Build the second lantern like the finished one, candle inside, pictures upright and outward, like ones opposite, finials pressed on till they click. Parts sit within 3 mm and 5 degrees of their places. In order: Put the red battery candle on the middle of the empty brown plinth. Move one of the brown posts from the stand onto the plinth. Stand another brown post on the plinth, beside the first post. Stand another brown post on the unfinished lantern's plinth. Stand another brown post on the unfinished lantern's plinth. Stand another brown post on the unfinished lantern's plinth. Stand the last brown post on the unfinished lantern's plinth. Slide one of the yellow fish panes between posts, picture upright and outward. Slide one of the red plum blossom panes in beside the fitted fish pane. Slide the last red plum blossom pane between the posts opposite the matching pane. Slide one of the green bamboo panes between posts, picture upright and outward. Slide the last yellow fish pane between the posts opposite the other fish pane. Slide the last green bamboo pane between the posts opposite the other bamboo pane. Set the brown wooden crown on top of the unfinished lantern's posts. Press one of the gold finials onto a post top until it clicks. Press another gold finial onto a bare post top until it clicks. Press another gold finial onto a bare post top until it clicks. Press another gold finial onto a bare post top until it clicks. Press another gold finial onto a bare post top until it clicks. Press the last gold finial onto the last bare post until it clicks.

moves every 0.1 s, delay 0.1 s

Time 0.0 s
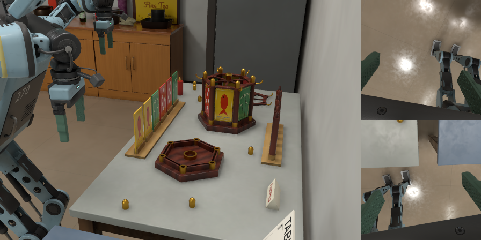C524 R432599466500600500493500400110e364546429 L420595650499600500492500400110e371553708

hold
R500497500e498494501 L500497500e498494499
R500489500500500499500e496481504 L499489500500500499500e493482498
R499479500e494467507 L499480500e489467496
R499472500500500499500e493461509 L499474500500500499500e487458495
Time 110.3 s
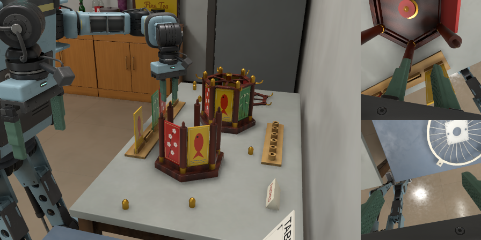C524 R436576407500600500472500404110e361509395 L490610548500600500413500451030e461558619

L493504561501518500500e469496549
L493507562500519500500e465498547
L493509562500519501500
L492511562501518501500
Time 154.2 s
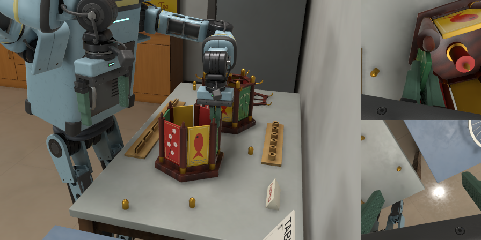C524 R460576440500600500449500414110e385509448 L529629531503600499403503526004e537567607

L496502502
L497502501
L499504501500501502500
L501506500500500503500
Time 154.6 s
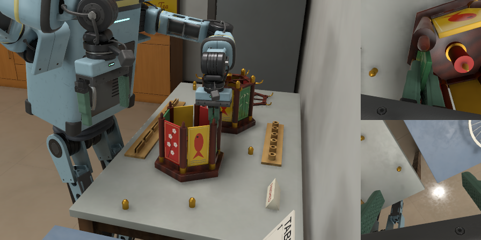C524 R460576440500600500449500414110e385509448 L528630531504600499403504525004e537568607

L502506499501500503500
L503507499
L503509499500500502500
L503509499
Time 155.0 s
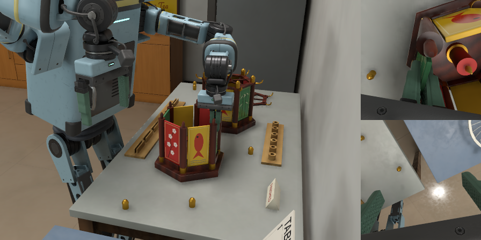C524 R460576440500600500449500414110e385509448 L529633531500600500403500526004e537569607

L501508500500499500500
L500508501500498500500
L500506501500497500500
L501505501500497500500
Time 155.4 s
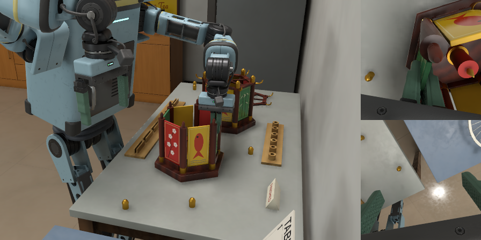C524 R460576440500600500449500414110e385508448 L529634531500600500403500524004e536570607

hold
hold
hold
hold
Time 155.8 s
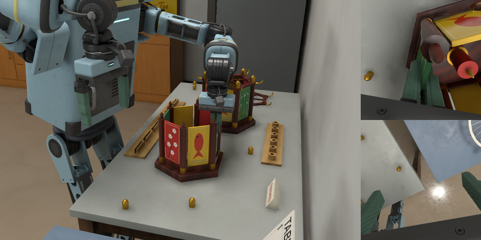C524 R460576440500600500449500414110e385509448 L529634531499600500403499523004e536570607

hold
hold
L501500500500500500500
hold
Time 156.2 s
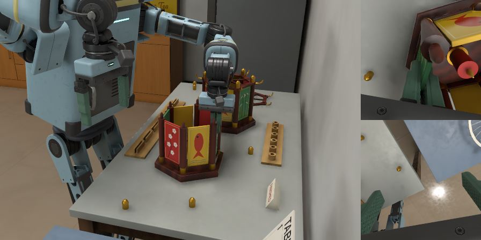C524 R460576440500600500449500414110e385509448 L530634531499600500403499523004e536570607

hold
L500500500
L500500500500500500532
hold
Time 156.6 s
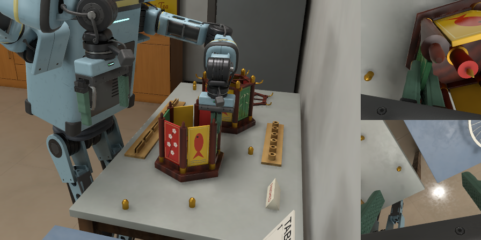C524 R460576440500600500449500414110e385509448 L530634531499600500403499523004e536570607

hold
hold
hold
hold
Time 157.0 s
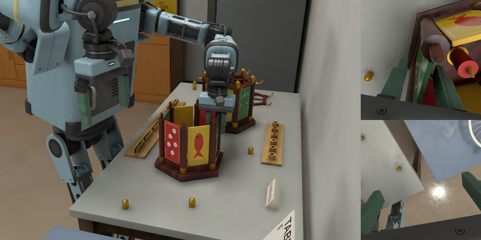C524 R460576440500600500449500414110e385509448 L530634531499600500403499523036e536570607

hold
hold
hold
L500474501500498499500
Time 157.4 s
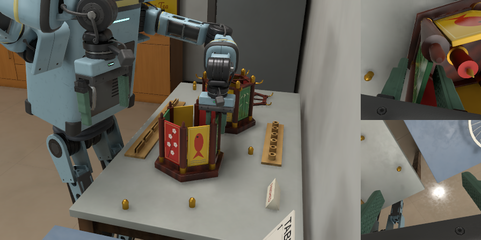C524 R460576440500600500449500414110e385509448 L530634531499600500403499523036e536570607

L500448502
L501443504500500500500
L502456510
L507471524e506483523
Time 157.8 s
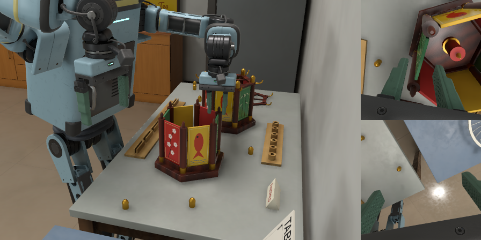C524 R460576440500600500449500414110e385508448 L530615532500600500402500522036e538563608

L513484538500501500500
L518492550
L519495556500501500500
L520497558
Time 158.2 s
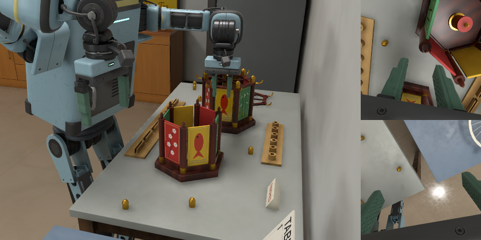C524 R460576440500600500449500414110e385509448 L536608550500600500403500523036e540558623

L520497558501501500500
L520496559501502501500e489494557
L520497559
L520498559500501500500
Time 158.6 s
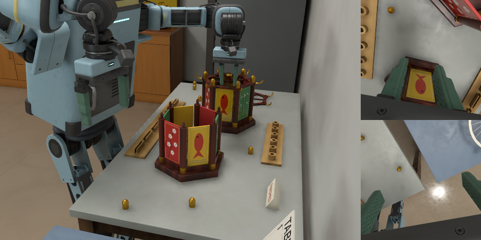C524 R460576440500600500449500414110e385509448 L544606575499600500403499525036e537557648

L520499559
L520499559500501500500
L520500558
L520501558501501500500
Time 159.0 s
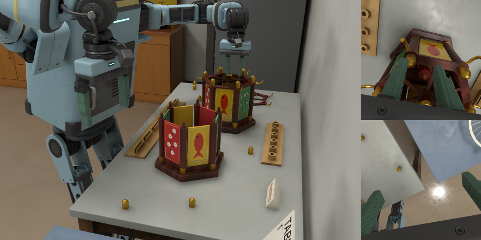C524 R460576440500600500449500414110e385509448 L554605604500600499404500527036e524556675

L520501559501501500500
L520500559500501500500
L520500558500501500500
L520500558501502500500
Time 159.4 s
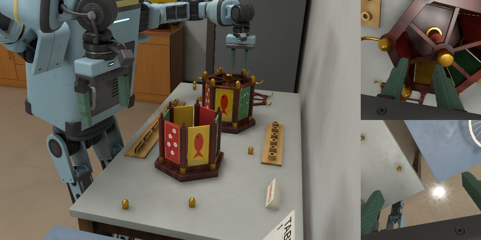C524 R460576440500600500449500414110e385509448 L561605627500600499404500528036e515555686

L520501558
L520503558500501500500
L520507556
L518521551500501500500
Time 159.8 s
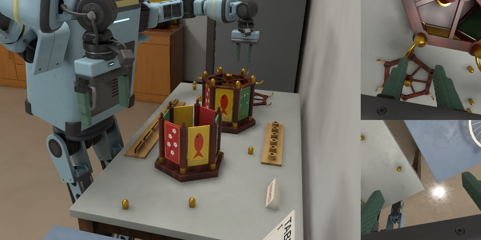C524 R460576440500600500449500414110e385509448 L569606653499600500405500530036e506553693

L515536544
L514545538501501499500
L513549535501502499500
L512551533
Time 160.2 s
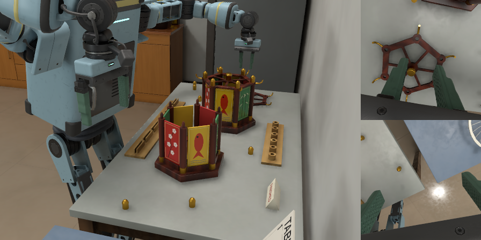C524 R460576440500600500449500414110e385509448 L576624674500600500405500532036e504554694

L512551533500501500500
L512551533
L512549531500501499500e519515483
L510541525e517515483
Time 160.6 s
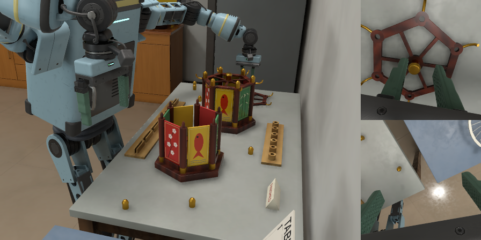C524 R460576440500600500449500414110e385509448 L581646689499600500406499533036e511560689

L508530517500501499500e515514484
L502519509
L502505502
hold
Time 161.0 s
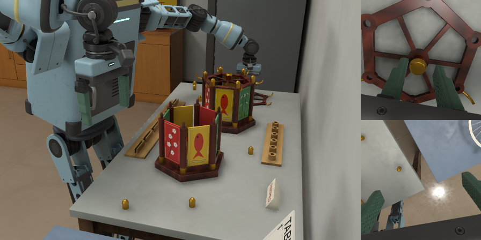C524 R460576440500600500449500414110e385508448 L583654694500600500406500534036e515564684

hold
hold
hold
L503506503500500500514
L504513506
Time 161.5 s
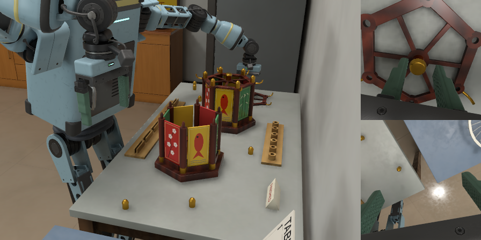C524 R460576440500600500449500414110e385508448 L583655694500600500406500534036e515564684

L503518504
L501518502
L500516500
L500512500
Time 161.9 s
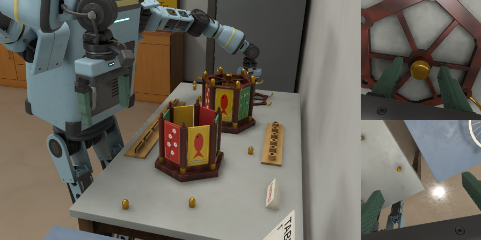C524 R460576440500600500449500414110e385508448 L584661695500600500406500534050e518569680

L500507500
hold
hold
hold
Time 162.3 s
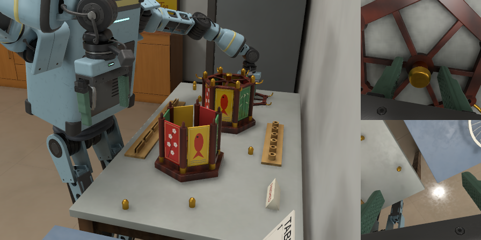C524 R460576440500600500449500414110e385508448 L584665696500600500406500534050e519572678

L500500500500500500460
L500500500500500500460
L500500500500500500460
L500500500500500500470
hold
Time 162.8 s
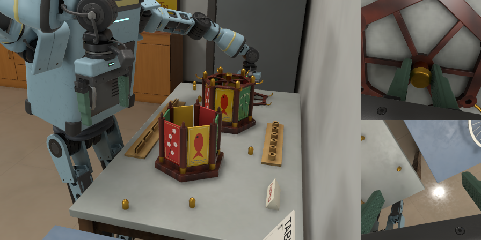C524 R460576440500600500449500414110e385508448 L584665696500600500406500534026e519572678

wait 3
L500494499
L500485499
L499467498
L498449496
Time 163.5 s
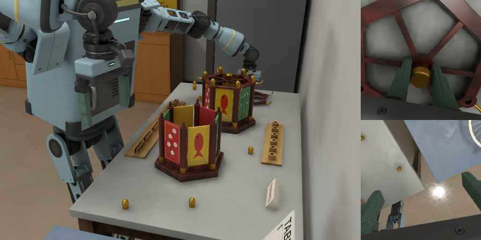C524 R460576440500600500449500414110e385508448 L584662695500600500406500534026e518570680

L496439495
L496437495
L496437494
L496436493
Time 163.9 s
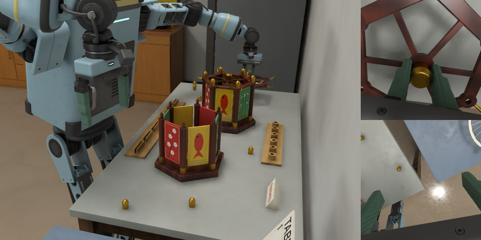C524 R460576440500600500449500414110e385508448 L583634693500600500406500534026e508556692

L495438492
L494442489
L489456479
L484473467
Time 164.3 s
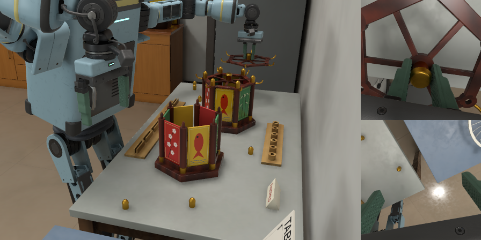C524 R460576440500600500449500414110e385508448 L580608688501600500406500534026e503553695

L478487454
L474496446
L472500442e497502503
L471501442e501503501
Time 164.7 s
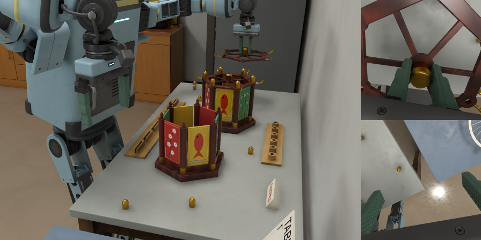C524 R460576440500600500449500414110e385508448 L572603671500600500406500534026e500552697

L472501442
L473499441499500500500
L472502441
L472501441
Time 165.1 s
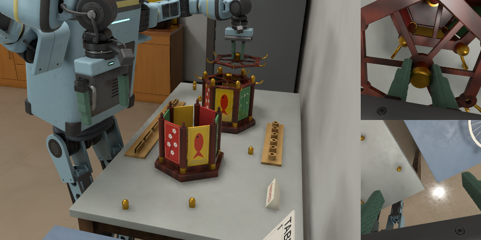C524 R460576440500600500449500414110e385509448 L559603643501600500406501534026e504553695

L471501441
L472500441e527501478
L472500442499500500500e530499471
L472499442
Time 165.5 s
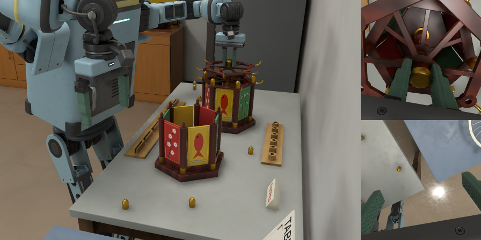C524 R460576440500600500449500414110e385509448 L548604620500600500406500534026e512554688

L471501442
L472500442
L472500442
L472500442e528499444
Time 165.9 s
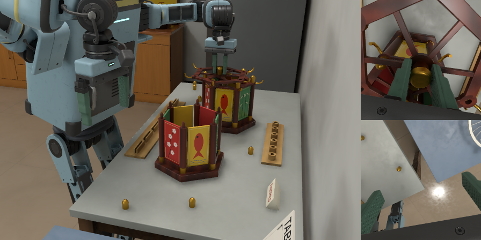C524 R460576440500600500449500414110e385509448 L536603595500600499406501534026e527555671

L472499443499499500500e524497441
L472499443e519498438
L472503443e514502435
L472504442e508502434
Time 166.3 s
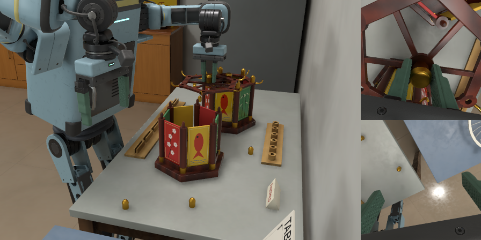C524 R460576440500600500449500414110e385509448 L524604570500600499406500533026e538554646

L472508443e503504435
L473510446e498505439
L478512456
L485513469
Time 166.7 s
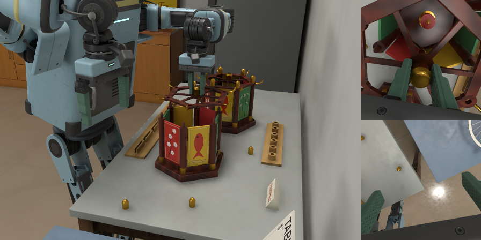C524 R460576440500600500449500414110e385509448 L511607542500600499406500533026e539556612

L492509484
hold
hold
hold
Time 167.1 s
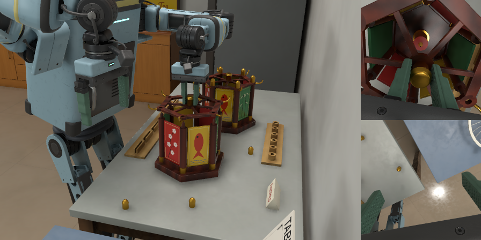C524 R460576440500600500449500414110e385509448 L508610536500600499405501533026e538558608

L500500500
L500502500
L501505500
L501506501501499501500
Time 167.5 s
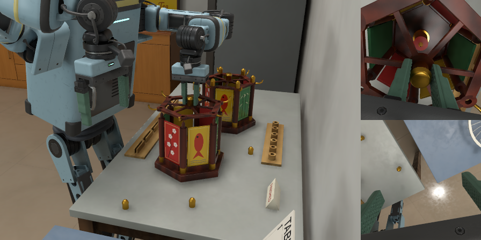C524 R460576440500600500449500414110e385509448 L508612536500600499406501533026e538559608

L501505501
L500505500500500500500
L500505500
L500505500
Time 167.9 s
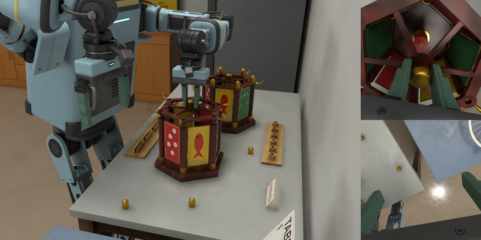C524 R460576440500600500449500414110e385509448 L509614537499600499405500532026e538560608

L500505500
L500506500
L500506500
L500505500
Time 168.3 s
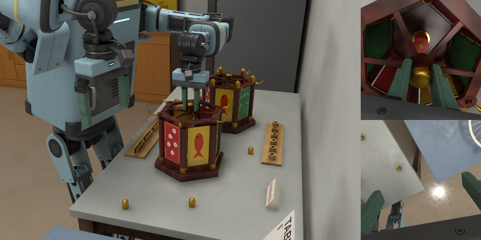C524 R460576440500600500449500414110e385509448 L509616537500600499405500532026e538561608

L500505500
L500505500
L500504500
hold
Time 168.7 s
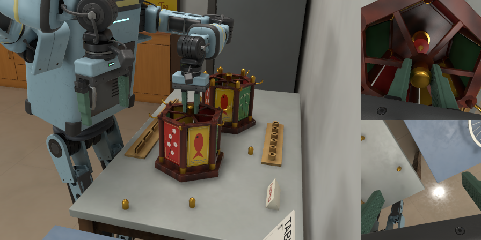C524 R460576440500600500449500414110e385509448 L509618537499600499405500532027e538563608

hold
L500500500
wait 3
L500500500500500500513
hold
